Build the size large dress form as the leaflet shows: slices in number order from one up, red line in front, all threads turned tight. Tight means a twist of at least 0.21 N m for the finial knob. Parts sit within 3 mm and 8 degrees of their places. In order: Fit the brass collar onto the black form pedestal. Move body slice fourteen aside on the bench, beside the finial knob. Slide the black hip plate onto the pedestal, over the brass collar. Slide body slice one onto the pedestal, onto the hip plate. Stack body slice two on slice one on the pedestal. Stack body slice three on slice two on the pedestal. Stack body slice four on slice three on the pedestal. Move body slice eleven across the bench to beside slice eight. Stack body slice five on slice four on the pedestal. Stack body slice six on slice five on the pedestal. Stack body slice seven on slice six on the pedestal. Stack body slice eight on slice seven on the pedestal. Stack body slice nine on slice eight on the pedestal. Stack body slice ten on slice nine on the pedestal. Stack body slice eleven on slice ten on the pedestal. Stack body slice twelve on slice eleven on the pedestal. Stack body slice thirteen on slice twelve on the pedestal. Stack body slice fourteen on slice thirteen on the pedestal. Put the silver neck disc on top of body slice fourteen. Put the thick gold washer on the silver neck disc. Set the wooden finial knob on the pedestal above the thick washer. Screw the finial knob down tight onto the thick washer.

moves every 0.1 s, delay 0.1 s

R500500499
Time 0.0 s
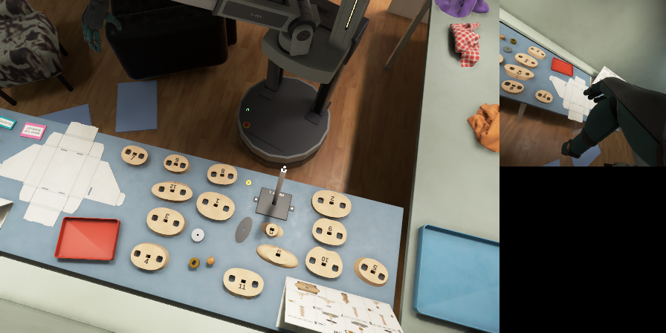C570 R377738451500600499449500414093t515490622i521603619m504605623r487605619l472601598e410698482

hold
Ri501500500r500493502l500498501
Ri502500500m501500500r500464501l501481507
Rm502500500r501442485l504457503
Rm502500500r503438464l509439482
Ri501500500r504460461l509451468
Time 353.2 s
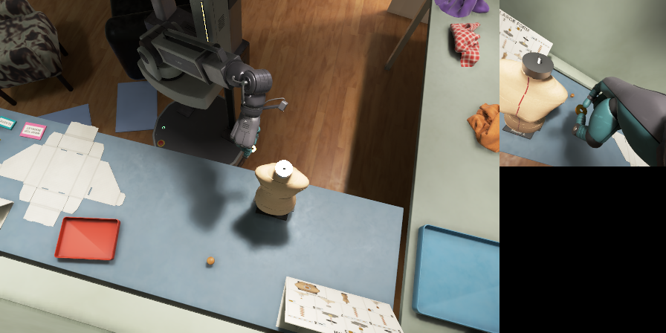C570 R504747354509600497464500407000t518534604i518564605m507533570r492529565l483531557e489712398

R502449482500494499500
R509462478499495499500
R519486473499496499500
R524509474499496499500
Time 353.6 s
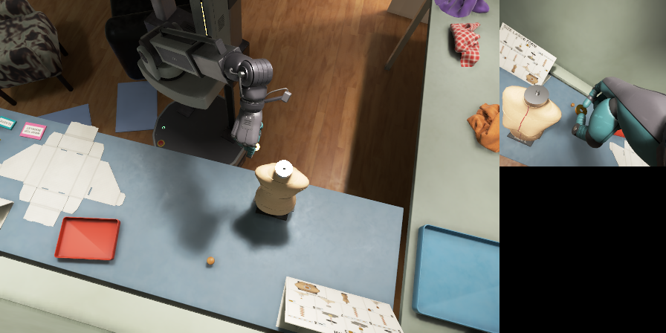C570 R507729346511599497471500404000t518534604i518564605m507533570r492529565l483531557e490694391

R522527482499496499500
R518531490499497499500
R514524494499498499500
R509512496
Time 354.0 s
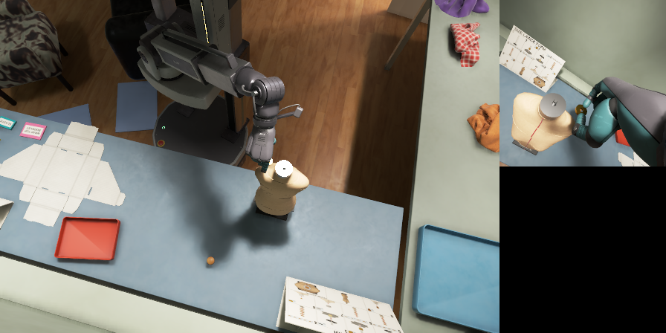C570 R517740339511599497476500403000t518534604i518564605m507533570r492529565l483531557e497701384

R504504498
hold
R499499500500499499500
hold
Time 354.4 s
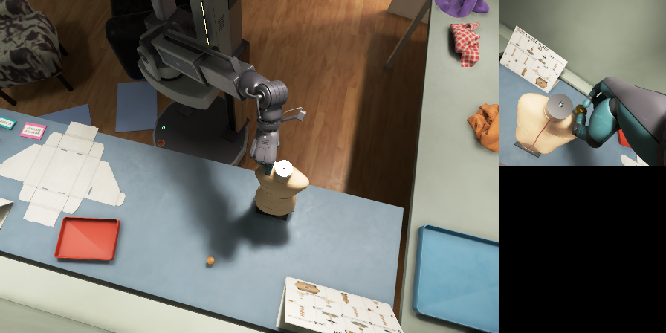C570 R519742339512599497477500403000t518534604i518564605m507533570r492529565l483531557e499703384

hold
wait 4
R497500499
hold
hold
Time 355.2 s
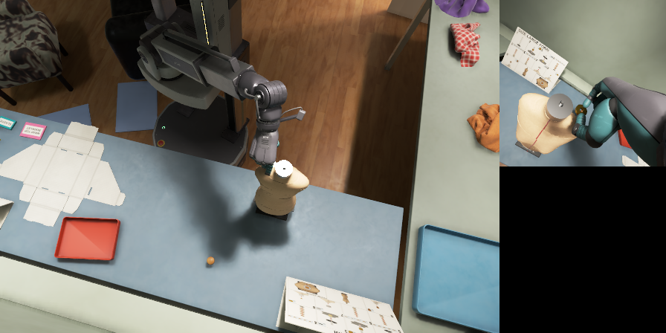C570 R519742339512599497477500403000t518534604i518564605m507533570r492529565l483531557e499703384

hold
R502497499497500500500
R507495499495500499500
R512496499492500499500
R516499497491500499500
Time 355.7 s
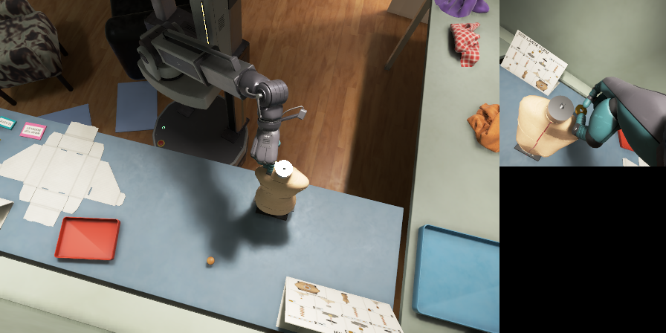C570 R521741338513599493477496403000t518534604i518564605m507533570r492529565l483531557e500704385

R516501496493500499500
R513503497
R506504498
R500505499
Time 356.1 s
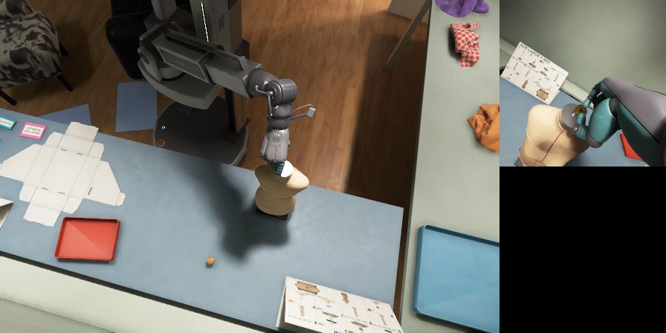C570 R528741337514598484477488403000t518534604i518564605m507533570r492529565l483531557e505707387

R498505500
R498505500
R499504499
R498502499
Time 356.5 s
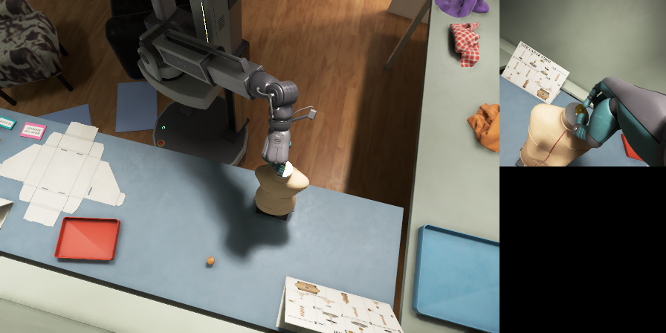C570 R528744337514598484477487403000t518534604i518564605m507533570r492529565l483531557e506709387

R498500500
Rt500503498i501495497
Rt500502499i501496498m500500502r500501499l500500502
Ri501497498m500500505r500501502l501500504
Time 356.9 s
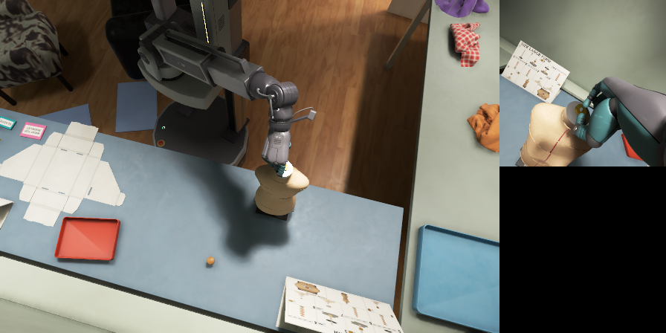C570 R528744337514598484477488403000t518534604i518563605m507533570r492529565l483531557e506709387

R498500499m500501506r500501503l501500505
R498502499m500501505r500500503l501500505
R498505500t500501499i500498499m500501502l500500502
R498504500t500501500i500499500m500500499r500500499l500500499
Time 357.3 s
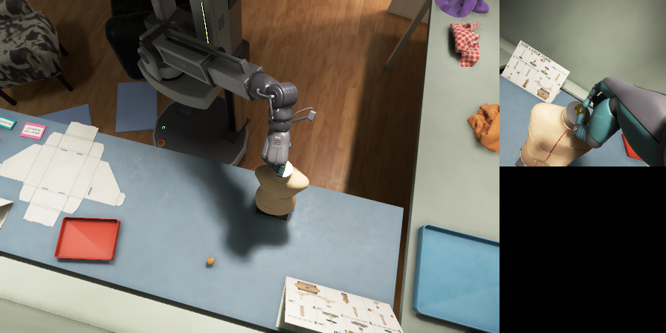C570 R528745337514598484477488403000t518533604i519563604m507533576r492530568l483530561e506710387

R499502500t500499500i500501500m500499497r500500498l500500498
hold
Rt500498500i500502500r500500498
R498500499
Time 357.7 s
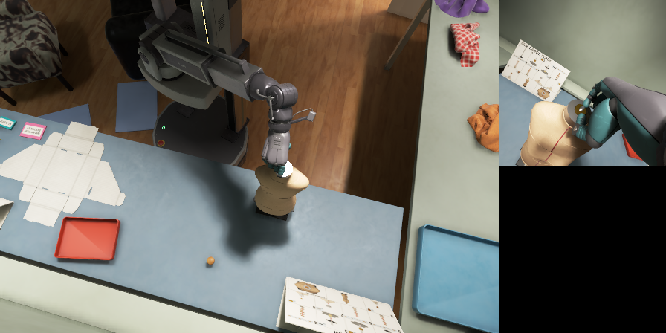C570 R528746337514598484477488403000t517533604i519564604m507532574r492529568l483530559e506711387

Rt500495502i499504501
Rt499491502i499506501m500501504r500500503l500500502
Rt499488501i499508501m499502508r499501505l500501506
Rt498488500i499505500m499503509r499501505l500501505
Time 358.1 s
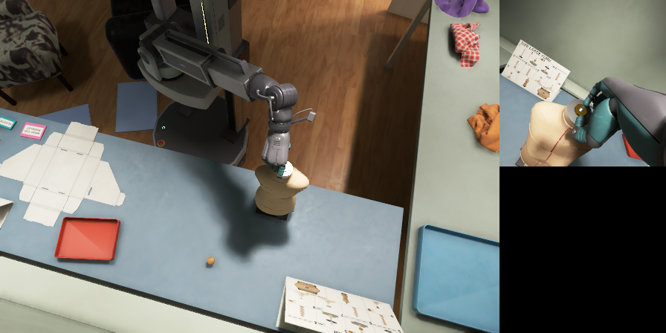C570 R528746337514598484477488403009t517528604i518569605m507533575r492529568l482530560e506711387

Rt499491500m499503508r499502505l500500506
R498499500t500494500m500502506r500501503l500500505
R498498500m500501503r500501503
R498494501m500501502r500500502
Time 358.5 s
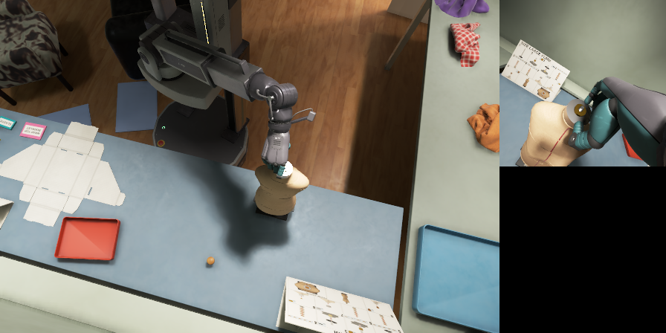C570 R528746337514598484477488403020t516519606i517573605m506536585r492531575l482531567e506711387

R497487502t500502498r500500502l500501502
R496481503t500503498r500500502
R495476503t500503499m500500501l500501502
R495476503l500501502
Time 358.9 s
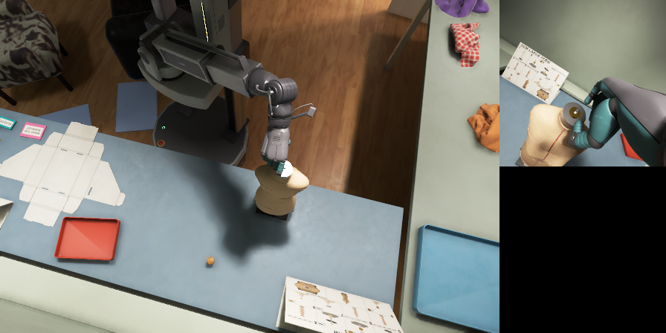C570 R528740338514598484477488403019t517521605i517573605m506536586r492531577l482531569e505707388

R496481502
R497488502
R497494501
hold
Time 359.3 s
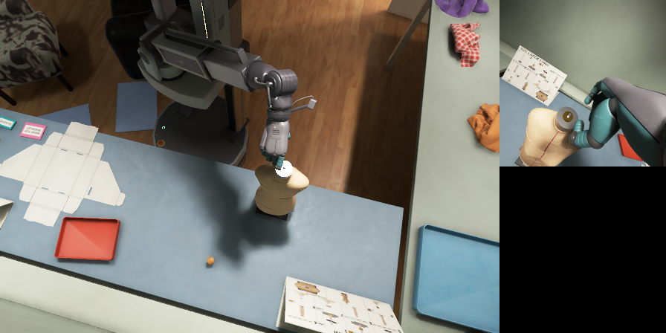C570 R527733339514598484477488403018t517522605i517573605m506536587r492531578l482532570e504700389

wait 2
Rt501499502i500503504m500501503
Rt502493509i500511511m499509515
Rt500481515i502521514m498533532
Rt498473514i504523510m500554532
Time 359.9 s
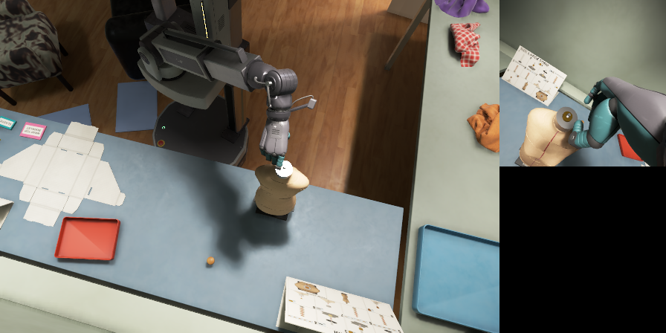C570 R526733339514598484477488403022t518520608i517577610m506538591r492531578l482532570e504700389

Rt498477508i505516504m501553521
Rt498485503i505507501m502540506
Ri504505499m501521500
Rt500497500i502504499
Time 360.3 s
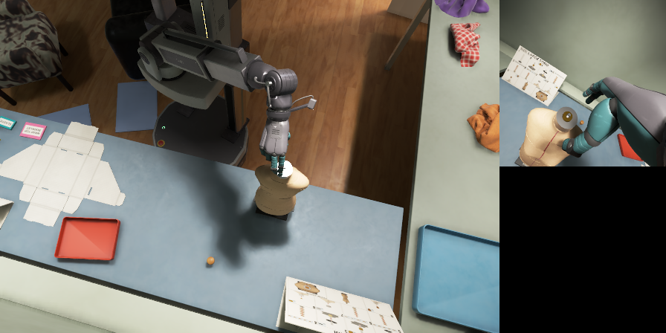C570 R526733339514598484477488403090t516493622i522600620m506596624r492531578l482532570e504700389

R498499499t499500500i501501500m500500499
R494497497500499500500t500504500i500496501m500494500
R487496494500497500500t500508500i500493502m500490500
R477504487500493501500t500511499i500491502m500489500
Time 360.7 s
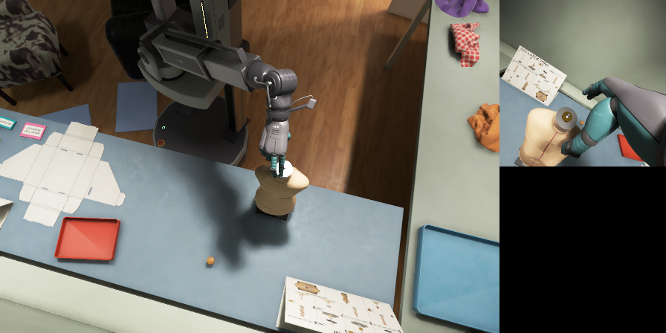C570 R526733339514598484478487403093t515491622i524602620m506602623r492531578l482532570e504699389

R469516479501490502500t500510500i500493502m500489500
R465526474501487503500t500510500i500493502m500489500
R465532473501485503500t500510500i500492501m500489500
R468536473501484503500t500509500i500490501m500489500
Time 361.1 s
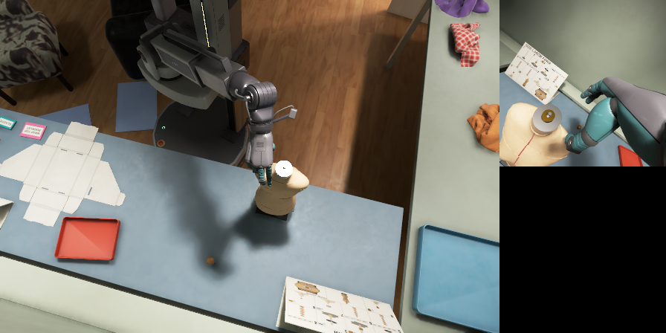C570 R514739331513598487492488401072t515503622i524592622m506589623r492531578l482532570e490705381

R470539473501484503500t500508500i500489500m500495500
R472540473501484503500t500506500i500495500m500496500
R473541474501484503500t500505500i500497500
R474542474501484503500t500497500m500498500
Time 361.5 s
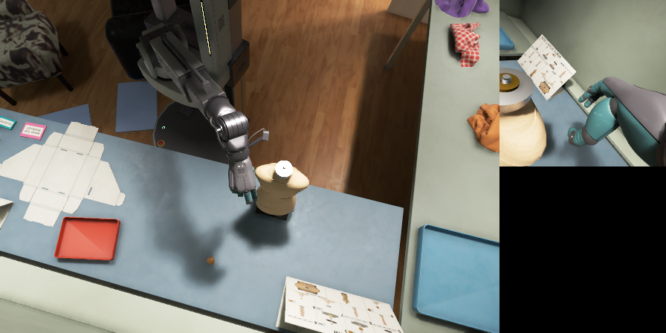C570 R502755319511599492517490402051t515514622i524580623m506579623r492531578l482532570e475718370

R476543474501484503500t500501499i500495500m500496499r500499497l501500498
R478545474501485503500t499499500i500498500m501500500r499500500l501500500
R479545475501486503500t499503500m500501500
R480544476501487503500t500504500i500499500m500499500r499500500
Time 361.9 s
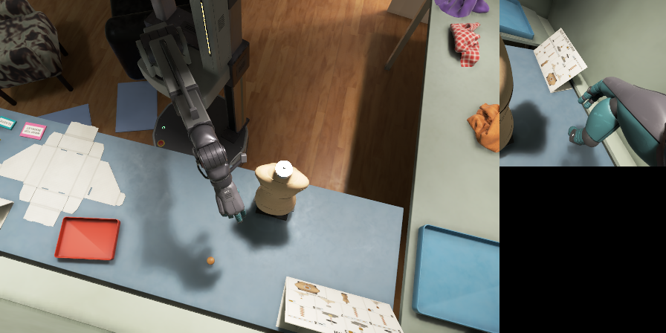C570 R492774308508600496540493409047t515515622i524577623m506576622r491531577l482532569e463733356

R480546475501487502500t500500499i500501500m500501500r501500500
R480545475501489502500t500501500
R480546475500490502500i500501500
R480546475500491502500
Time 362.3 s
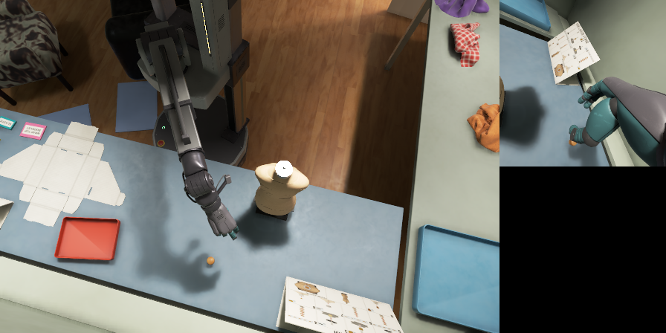C570 R484794298504600499557496418046t515516621i524578623m506577623r492531578l482532570e454748343

R480545475500492502500r499500500
R479544476501493501500
R478544476501493501500
R478544476500495501500
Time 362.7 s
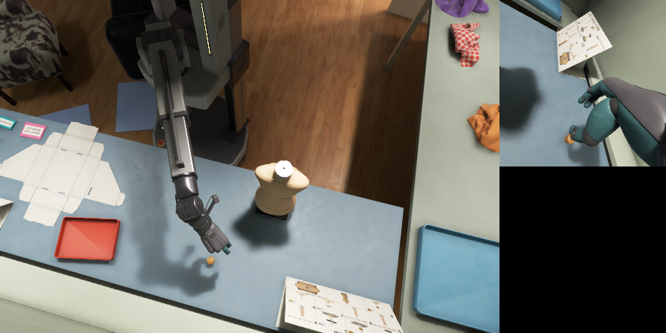C570 R476814287502600500567499426046t515517622i524578623m507578623r491532578l482532570e447764330

R478544476500496501500
R478541480500497501500
R481539483500497501500
R487532489
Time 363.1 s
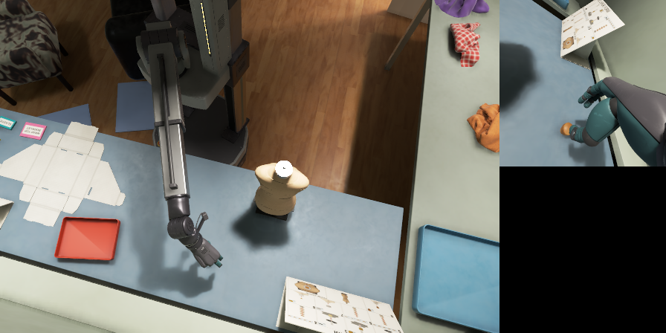C570 R467833277500600501572500430046t515517622i524578623m507578623r491532579l482532570e439780318

R492523494
R496513498
R498505499
hold
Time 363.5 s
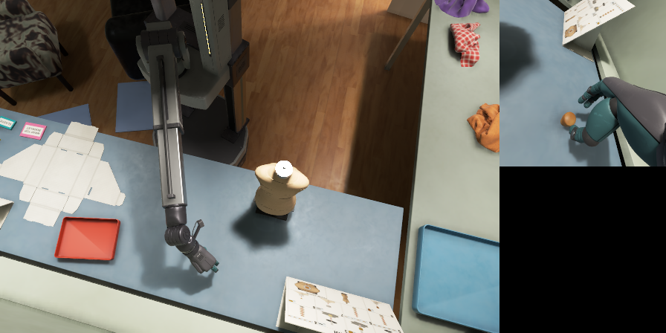C570 R463844274500600501573500431046t515517622i524578623m507578623r491532579l482532570e436789315

hold
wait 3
R500500500
hold
hold
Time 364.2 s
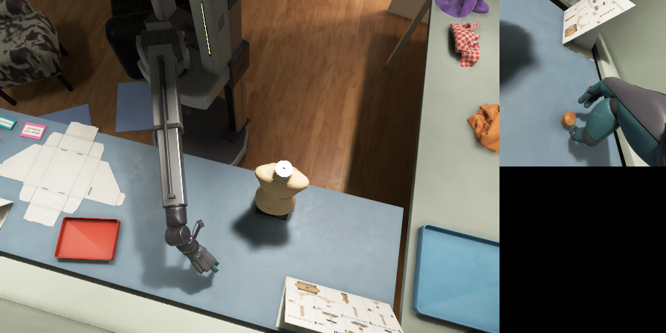C570 R463844274500600501573500431046t515517622i524578623m507578623r491532579l482532570e436790315

R499499501
hold
R499500500
R499504500
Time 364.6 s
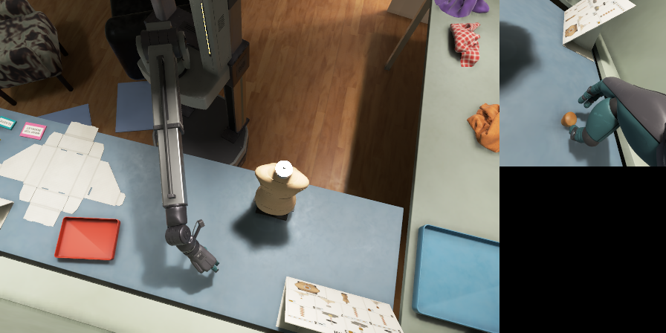C570 R464844274500600501573500431046t515517622i524578623m507578623r491532579l482532570e436790315

R499509500
R499514500
R499517500
R499515500
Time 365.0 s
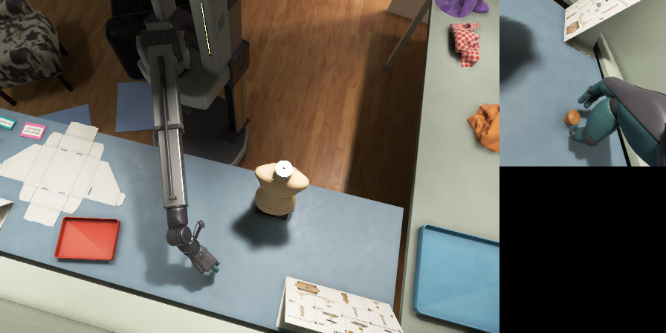C570 R464849274500600501573500431046t515517622i524578623m507578623r491532579l482532570e436793315

R499512500
R499510501
R499508500
R499505500
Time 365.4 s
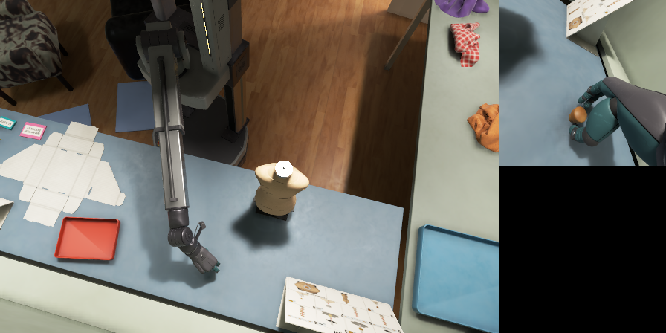C570 R464854274500600501573500431046t515517622i524578623m507578623r491532579l482532570e436798315

hold
hold
Rt500502500i500497500m500498500
Rt500506500i500494500m500494500
Rt500509500i500490500m500491500
